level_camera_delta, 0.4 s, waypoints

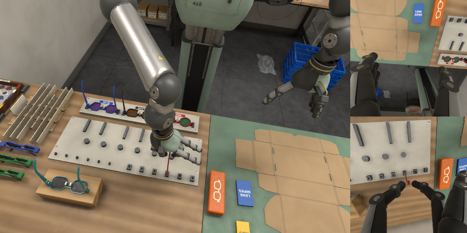R 30 664 354, 16 98 6, 97 -15 -18, 13, tips 0 -16 145, 23 101 131, 0 15 146, -23 103 129. L 401 488 448, 0 100 0, -99 0 16, 126, tips 0 76 145, 23 -74 147, 0 -74 147, -23 -74 147. Base. Camera 815, 6 79 61, 100 -8 0

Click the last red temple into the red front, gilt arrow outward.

R500507499500500500490t500504500i500502498m500494500r500500500 L500500500 B500500500
